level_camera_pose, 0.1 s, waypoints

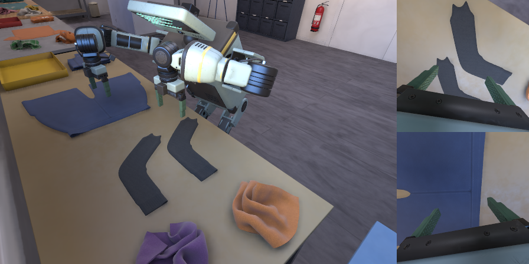R -446 484 939, 0 100 0, 76 0 -65, 110. L -104 461 743, 0 100 0, 76 0 -64, 110. Base. Camera 626, 0 61 79, 100 0 0
R388621485500600500576500435110 L474615436500600500576500436110 B500500500

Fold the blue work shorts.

R389621485 B501483501
